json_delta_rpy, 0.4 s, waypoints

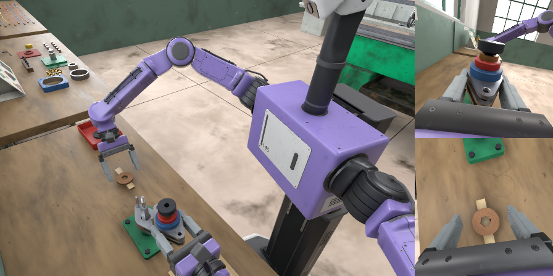R 553 -265 46, -12 56 -82, 98 21 -1, 87. L 489 93 198, 28 -96 0, -96 -28 0, 58. Base. Camera 566 435 718, -33 -71 -62, -92 39 4

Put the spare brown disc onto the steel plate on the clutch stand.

{"right": {"position": {"x": -1.3, "y": -0.5, "z": -17.7}, "rotation": {"roll": 0.0, "pitch": -0.1, "yaw": 0.1}}, "left": {"position": {"x": -0.6, "y": -0.2, "z": 1.9}, "rotation": {"roll": -0.1, "pitch": -0.1, "yaw": 0.0}, "grip": 0.51}, "base": {"forward": 0.1, "left": 0.0, "turn_left": 0.0}}
